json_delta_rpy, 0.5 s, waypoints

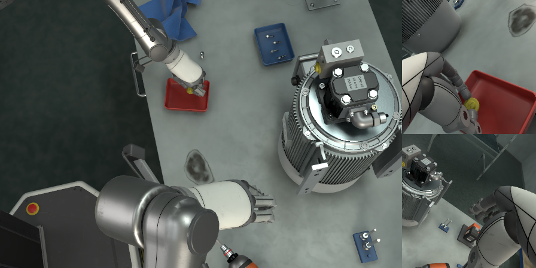R 557 -180 675, 0 0 -100, 100 0 0, 104, tips 9 -10 133, 25 112 135, 7 113 135, -11 113 131. L 578 315 37, 7 0 -100, -69 73 -5, 9, tips 17 -32 122, 18 -67 124, 7 -48 72, -11 -45 64. Camera 519 -333 1492, 4 33 -94, 97 -22 -4

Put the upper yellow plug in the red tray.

{"right": {"position": {"x": -0.3, "y": 0.1, "z": 0.2}}, "left": {"position": {"x": 2.5, "y": -1.2, "z": -12.0}, "grip": 0.00, "thumb": {"thumb_x": -1.0, "thumb_y": -4.5, "thumb_z": -1.6}, "index": {"index_x": 0.5, "index_y": 2.9, "index_z": -1.0}, "middle": {"middle_x": 0.0, "middle_y": -0.1, "middle_z": 0.0}, "ring": {"ring_x": 0.0, "ring_y": 0.8, "ring_z": 0.7}}}
